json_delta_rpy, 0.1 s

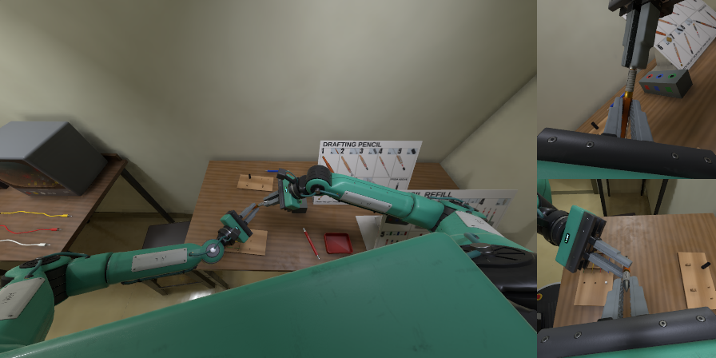R 458 -97 186, 24 68 -69, 97 -19 15, 10. L 468 -46 142, 64 -77 -9, -62 -44 -65, 12. Camera 128 -19 745, 60 -15 -78, -24 -97 0

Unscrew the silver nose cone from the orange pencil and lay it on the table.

{"right": {"position": {"x": 0.7, "y": -0.1, "z": -0.7}, "rotation": {"roll": -3.7, "pitch": -7.7, "yaw": 8.1}, "grip": 0.00}, "left": {"grip": 0.00}}
